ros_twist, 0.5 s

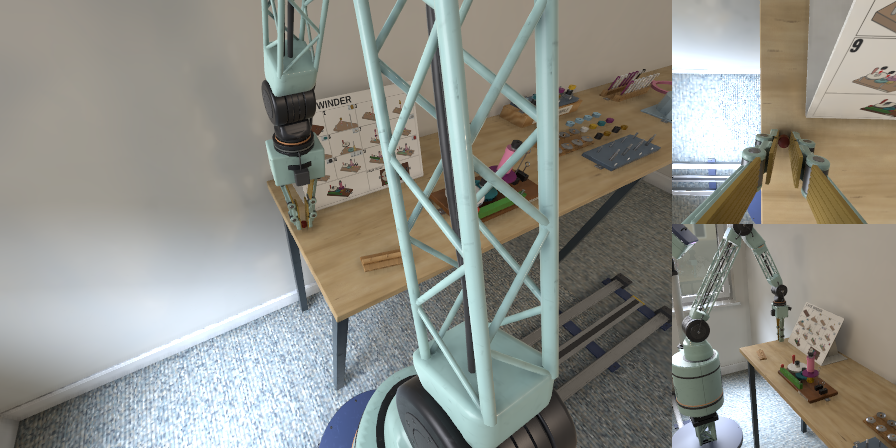R 592 0 26, 0 0 -100, -14 -99 0, 18. Base. Camera 51 174 608, 61 -31 -73, -46 -89 0

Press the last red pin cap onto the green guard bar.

twist: {linear: {x: 0.000, y: 0.000, z: 0.012}, angular: {x: 0.00, y: 0.00, z: 0.00}}
gripper: {position: 0.008}
cmd_vel: {linear: {x: 0.000, y: 0.000}, angular: {z: 0.000}}
